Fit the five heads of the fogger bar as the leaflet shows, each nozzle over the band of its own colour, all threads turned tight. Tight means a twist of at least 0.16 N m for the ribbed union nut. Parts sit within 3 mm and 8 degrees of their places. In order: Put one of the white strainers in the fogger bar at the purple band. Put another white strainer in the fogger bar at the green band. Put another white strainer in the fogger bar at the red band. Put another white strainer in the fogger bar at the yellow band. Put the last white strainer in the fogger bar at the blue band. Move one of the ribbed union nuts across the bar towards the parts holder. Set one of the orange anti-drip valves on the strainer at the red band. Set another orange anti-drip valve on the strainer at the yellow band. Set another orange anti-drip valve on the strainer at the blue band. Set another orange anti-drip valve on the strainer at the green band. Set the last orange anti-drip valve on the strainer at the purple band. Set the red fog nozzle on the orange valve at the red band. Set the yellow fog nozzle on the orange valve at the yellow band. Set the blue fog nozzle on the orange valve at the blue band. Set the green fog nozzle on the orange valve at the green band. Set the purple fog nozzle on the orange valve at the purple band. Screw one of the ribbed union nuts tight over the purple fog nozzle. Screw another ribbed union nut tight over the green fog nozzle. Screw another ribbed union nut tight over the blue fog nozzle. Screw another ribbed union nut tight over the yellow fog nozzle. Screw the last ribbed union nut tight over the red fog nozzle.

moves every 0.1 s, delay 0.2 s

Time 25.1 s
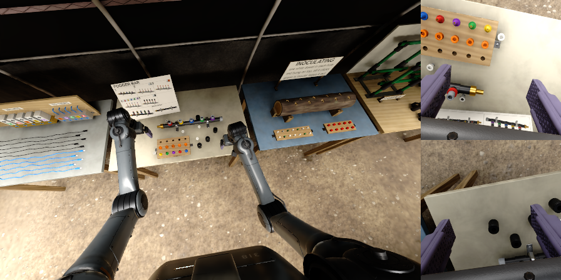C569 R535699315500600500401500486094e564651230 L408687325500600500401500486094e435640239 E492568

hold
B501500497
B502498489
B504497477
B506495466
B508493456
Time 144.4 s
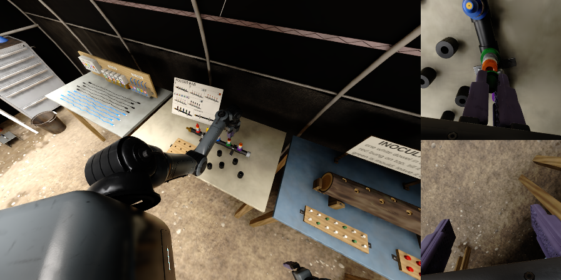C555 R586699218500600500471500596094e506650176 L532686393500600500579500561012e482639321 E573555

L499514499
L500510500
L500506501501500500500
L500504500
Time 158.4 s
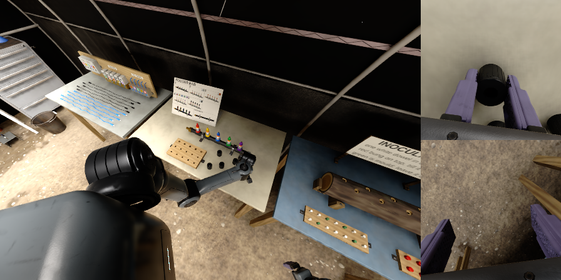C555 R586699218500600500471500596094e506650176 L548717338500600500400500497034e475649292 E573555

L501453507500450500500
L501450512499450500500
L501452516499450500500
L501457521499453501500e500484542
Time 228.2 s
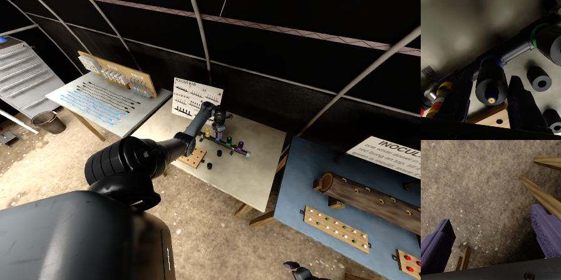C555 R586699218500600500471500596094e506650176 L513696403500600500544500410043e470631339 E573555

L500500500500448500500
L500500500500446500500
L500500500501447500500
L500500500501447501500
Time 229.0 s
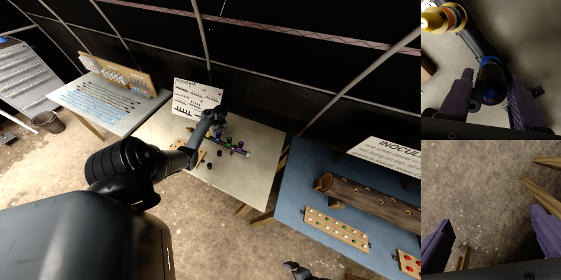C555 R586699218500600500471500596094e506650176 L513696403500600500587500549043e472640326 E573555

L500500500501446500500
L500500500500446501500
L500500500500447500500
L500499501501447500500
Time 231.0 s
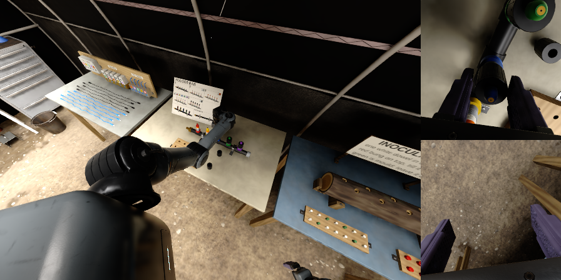C555 R586699218500600500471500596094e506650176 L513696403500600500497500400043e484633329 E573555

L500500500500446500500e498501500
L500500500500446500500e498500500
L500500500500446500500e501499501
L500500500500446500500e501499501
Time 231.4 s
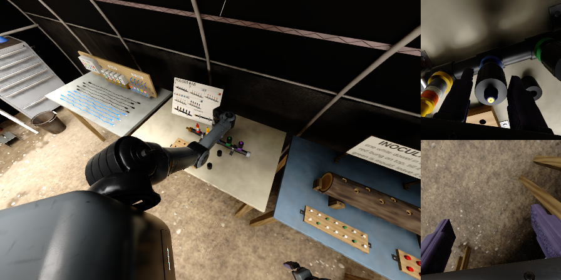C555 R586699218500600500471500596094e506650176 L513696403500600500571500430043e484634329 E573555

L500500500500447500500e502499501
L500500500500450500500e504497501
L501500500500456500495
L500500500500472500500
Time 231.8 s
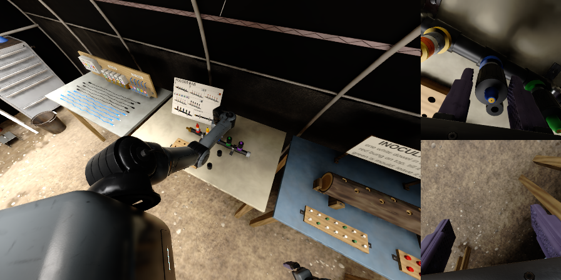C555 R586699218500600500471500596094e506650176 L513696403500600500600500503043e485633329 E573555

L500500500500488500500
hold
L500500500500500500495
hold
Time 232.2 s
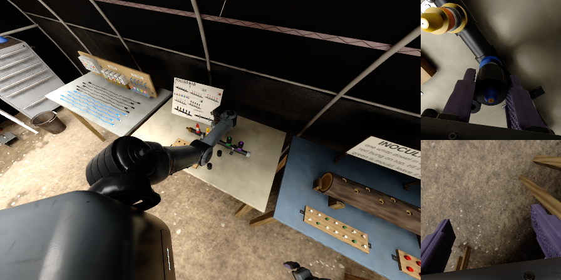C555 R586699218500600500471500596094e506651176 L513696403500600500596500530038e488631330 E573555

L500500500500500500495
hold
L500500500500500500495
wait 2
L500500500500519500500e490506499
L500500500500539500500
L500500500500549500500
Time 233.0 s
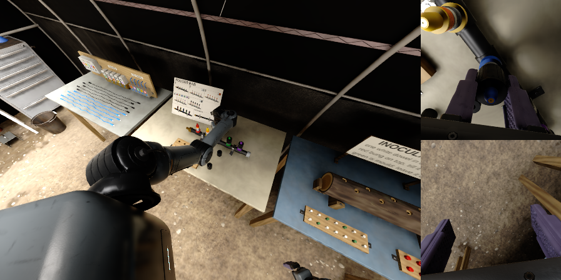C555 R586699218500600500471500596094e506651176 L513696403500600500597500526034e486632330 E573555

L500500500500553500500
L500500500500554500500
L500500500500554500500
L500500500500554501500
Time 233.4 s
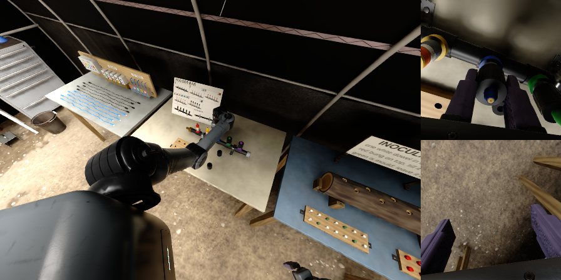C555 R586699218500600500471500596094e506650176 L513696403500600500588500452034e480637327 E573555

L499500500500555501500
L499500501500554500500
L500500501500554500500
L500500501500554500500
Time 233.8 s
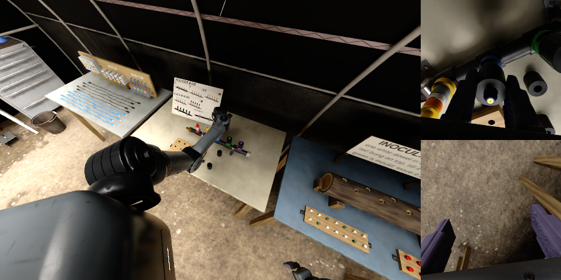C555 R586699218500600500471500596094e506650176 L513696403500600500524500403034e475640324 E573555

L500500501500554500500
L499500501500554500500
L499500501500555500500
L500500501501554500500
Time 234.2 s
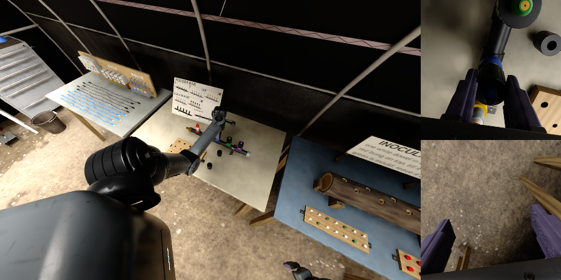C555 R586699218500600500471500596094e506651176 L513696403500600500444500417034e473641322 E573555

L500500501501554500500
L500500501500554500500
L500500501500554500500
L500500501500554500500
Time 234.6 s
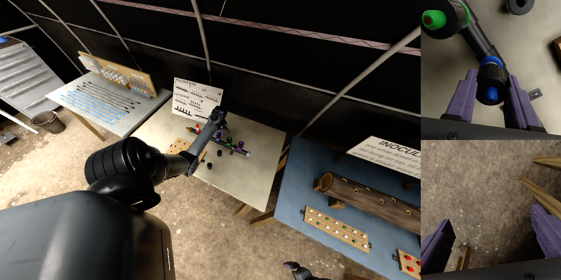C555 R586699218500600500471500596094e506650176 L513697403500600500401500486034e472642322 E573555

L500500501500554500500e500495508
L500500501500553500500
L500500501500553500500
L500499501500554500500
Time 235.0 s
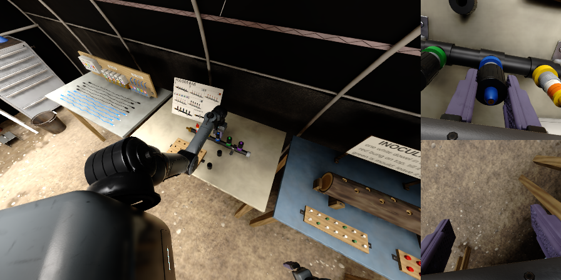C555 R586699218500600500471500596094e506650176 L513697403500600500423500564034e472640325 E573555

L500499501500554500500
L500499501500554500500
L500499501500554500500e498489518
L500499501500554500500
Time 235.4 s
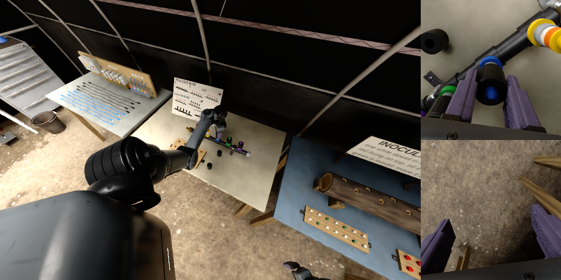C555 R586699218500600500471500596094e506651176 L513697403500600500496500600034e472637330 E573555

L500499501500554500500
L500499501500554500500e497495508
L500499501500554500500e500501499
L500499500500553500500e500501499
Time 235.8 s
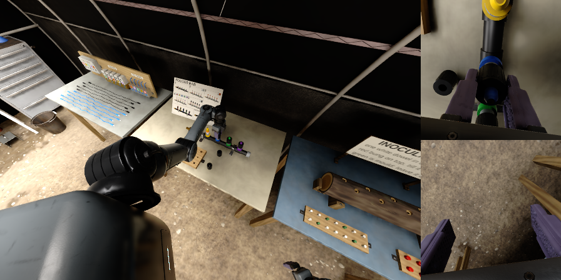C555 R586699218500600500471500596094e506650176 L513697403500600499572500570034e470633336 E573555

L500499500500554500500e500500501
L500499500500554500500e500500500
L500499500500554500500e500501499
L500499500500554500500e501501499
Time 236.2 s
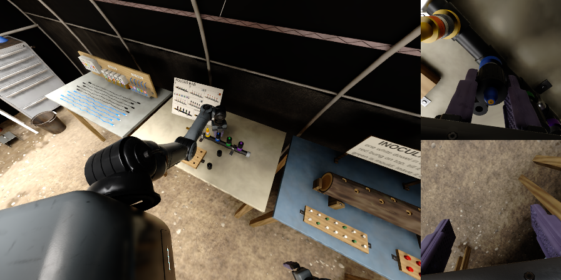C555 R586699218500600500471500596094e506651176 L513697403500600500600500494034e470633336 E573555

L500499500500553500500e500500501
L500499500500550500500e498496505
L500499501500544500510
L500499501500528500509
